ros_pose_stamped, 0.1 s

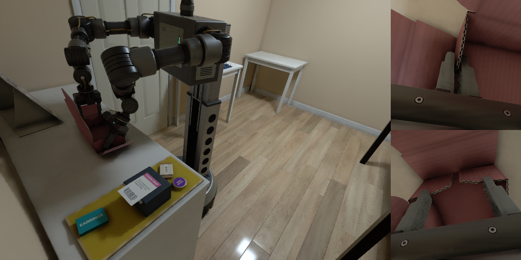R 514 -115 874, 2 1 -100, -100 -10 -2, 74. L 509 97 830, 63 7 -77, 11 -99 0, 6. Base. Camera 639 868 1407, -53 -64 -55, -80 59 9
right_pose: {position: {x: 0.5143, y: -0.1147, z: 0.8742}, orientation: {x: -0.740, y: 0.672, z: -0.006, w: 0.010}}
right_gripper: {position: 0.0739}
left_pose: {position: {x: 0.5092, y: 0.0968, z: 0.8304}, orientation: {x: -0.941, y: -0.050, z: -0.335, w: 0.018}}
left_gripper: {position: 0.0064}
base: {forward: 0.0000, left: 0.0000, turn_left: 0.000}

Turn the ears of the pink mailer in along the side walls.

right_pose: {position: {x: 0.5157, y: -0.1156, z: 0.8641}, orientation: {x: -0.740, y: 0.673, z: 0.002, w: 0.001}}
right_gripper: {position: 0.0744}
left_pose: {position: {x: 0.5054, y: 0.0957, z: 0.8253}, orientation: {x: -0.942, y: -0.046, z: -0.332, w: 0.017}}
left_gripper: {position: 0.0145}
base: {forward: 0.0001, left: 0.0000, turn_left: 0.000}
